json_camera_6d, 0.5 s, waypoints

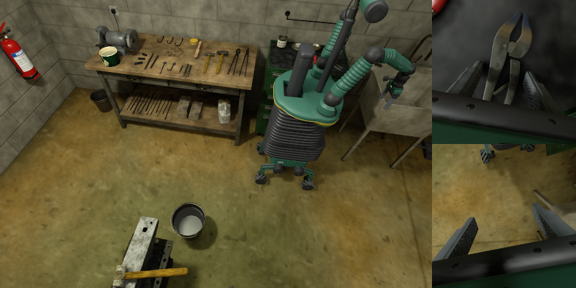R 1139 -284 1633, -1 61 79, 14 -78 61, 92. L 1004 -698 2072, -1 61 79, 83 -44 35, 68. Base. Camera 1467, 1 -61 -79
{"right": {"position": [1.139, -0.284, 1.633], "rotation": [-0.990, -0.116, 0.082, 0.142, -0.781, 0.608], "gripper": 0.092}, "left": {"position": [1.004, -0.698, 2.072], "rotation": [-0.564, -0.656, 0.502, 0.826, -0.439, 0.354], "gripper": 0.068}, "base": [0.000, 0.000, 0.000]}

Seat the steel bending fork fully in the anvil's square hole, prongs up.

{"right": {"position": [1.139, -0.284, 1.633], "rotation": [-0.990, -0.116, 0.082, 0.142, -0.781, 0.608], "gripper": 0.092}, "left": {"position": [1.004, -0.706, 2.063], "rotation": [-0.564, -0.655, 0.503, 0.826, -0.439, 0.354], "gripper": 0.068}, "base": [0.000, 0.000, 0.000]}
